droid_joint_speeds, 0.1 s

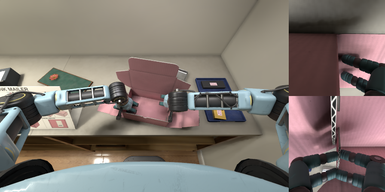R joints 68 45 -101 125 32 -84 12, 426 -142 56, 48 -11 -87, 22 98 0, 0, tips 19 -3 106, 19 9 112, -19 4 103, -19 -5 106. L joints 58 38 -90 108 -129 76 152, 415 98 0, 16 -3 -99, 22 98 0, 14, tips 19 15 109, 19 -15 108, -19 -16 109, -19 15 109. Torso joints 769. Base. Head 0 58. Camera 121 0 605, 53 0 -85, 0 -100 0

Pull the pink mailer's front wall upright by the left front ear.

[-0.01, 0.01, -0.01, 0.01, -0.04, 0.01, 0.03, 1.00, 0.000, 0.000, 0.000, 0.000, 0.000, 0.000, 0.000, 0.000, 0.000, 0.000, 0.000, 0.000, -0.04, 0.01, -0.01, 0.00, -0.18, -0.12, 0.05, 0.87, 0.000, 0.000, 0.000, 0.000, 0.000, 0.000, 0.000, 0.000, 0.000, 0.000, 0.000, 0.000, 0.000, 0.000, 0.000, 0.00, 0.00, 0.00]
